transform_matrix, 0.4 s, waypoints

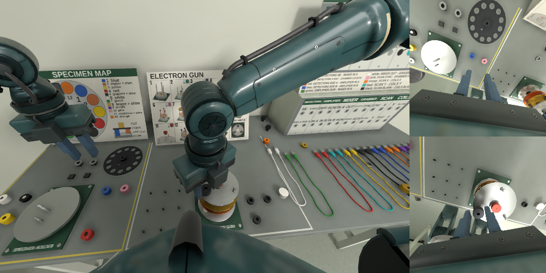R 277 -23 151, 0 0 -100, 50 -86 0, 31. L 374 270 190, 0 0 -100, 16 -99 0, 29. Base. Camera 112 -7 464, 73 -6 -68, -9 -100 0
right matrix: 0.864 0.504 -0.002 0.277 0.504 -0.864 0.001 -0.023 -0.001 -0.002 -1.000 0.151; gripper: 0.031
left matrix: 0.988 0.157 -0.003 0.374 0.157 -0.988 -0.001 0.270 -0.004 0.001 -1.000 0.190; gripper: 0.029
base: 0.000 0.000 0.000

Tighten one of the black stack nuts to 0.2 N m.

right matrix: 0.936 0.353 -0.002 0.277 0.353 -0.936 -0.004 -0.023 -0.004 0.003 -1.000 0.151; gripper: 0.000
left matrix: 0.988 0.157 -0.004 0.374 0.157 -0.988 -0.001 0.271 -0.004 0.001 -1.000 0.190
